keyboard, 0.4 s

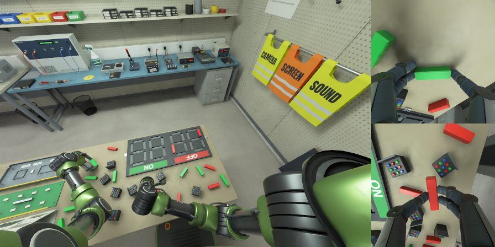R -176 751 148, -1 100 0, 38 0 -93, 13, tips 0 -15 145, 12 15 146, -12 15 146. L -639 826 340, 12 98 13, -64 -2 76, 66, tips 0 43 145, 12 -40 146, -12 -41 146. Base. Camera 1626, 0 76 65, 100 0 0

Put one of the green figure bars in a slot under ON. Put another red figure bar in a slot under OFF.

R> x13 L> d1 r16 i2 j2 x22 thumb 0 -6 0 index 0 6 -1 middle 0 6 -1
